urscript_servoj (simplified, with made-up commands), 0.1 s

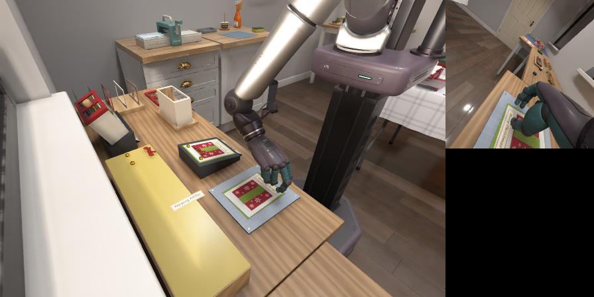R joints -13 71 -28 96 -91 -73 19, 474 80 40, 0 17 -98, 2 98 17, 27, tips 15 25 125, 23 67 125, 6 67 125, -10 40 66, -21 39 59. Torso joints 774. Base. Camera 855 337 486, -49 -63 -60, -79 62 0
servoj([-0.2334, 1.2318, -0.4949, 1.6771, -1.5959, -1.2795, 0.3241])
rq_move(183)
set_thumb([0.015, 0.025, 0.125])
set_index([0.023, 0.067, 0.125])
set_middle([0.006, 0.067, 0.125])
set_ring([-0.010, 0.040, 0.066])
set_little([-0.021, 0.039, 0.059])
set_torso([0.774])
set_base([0.000, 0.000, 0.0000])

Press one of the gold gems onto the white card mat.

servoj([-0.2345, 1.2236, -0.4980, 1.6818, -1.6014, -1.2831, 0.3284])
rq_move(184)
set_thumb([0.015, 0.026, 0.124])
set_ring([-0.010, 0.040, 0.065])
set_little([-0.021, 0.040, 0.059])
set_base([0.000, 0.000, -0.0001])
